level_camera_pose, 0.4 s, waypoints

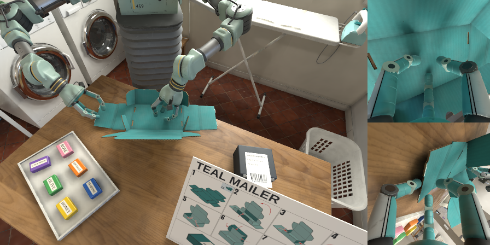R -328 616 482, 71 67 -21, 62 -74 -26, 32, tips 0 -24 147, 21 12 147, -20 12 147. L -65 623 489, -39 91 -17, -83 -42 -36, 35, tips 0 25 147, 23 -12 147, -22 -13 147. Base. Camera 1466, 4 81 58, 100 -5 0
R418654370571567479562426474032t500500500i500500500m500500500 L484656372461591483417458464035t500500500i500500500m500500500 B500500500

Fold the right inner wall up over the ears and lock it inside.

R420650370571567480563426475031t500501500 L483658372461591483417458464038i497496500m499494502
